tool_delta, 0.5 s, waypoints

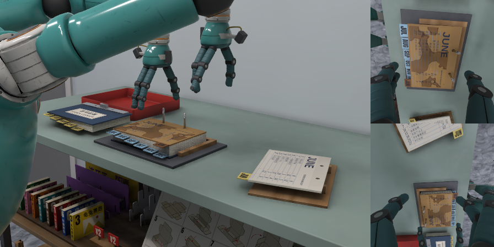R 75 212 1091, 0 100 0, -65 0 -76, 115, tips 0 -57 146, 12 96 135, -12 56 147. L -71 276 1194, -1 100 0, 64 1 76, 126, tips 0 75 146, 12 -74 147, -12 -74 147. Base. Camera 406, 0 28 96, 100 -1 0

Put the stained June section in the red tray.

R499500500500500500499t500500500i500500500m500500500 L497501504500500500500t500501500i500500500m500501501 B500500500
